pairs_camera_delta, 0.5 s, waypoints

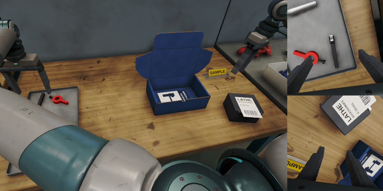R 416 -114 794, -25 73 64, -76 26 -59, 52. L -463 -19 762, -4 73 69, -99 4 -10, 111. Base. Camera 612, 5 -73 -69

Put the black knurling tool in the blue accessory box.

R: position x=+0 y=+0 z=+0 | L: position x=+0 y=+5 z=+6 rotation rx=+0.1 ry=-0.3 rz=+0.2 | base forward=+0 left=+0 turn_left=+0.0
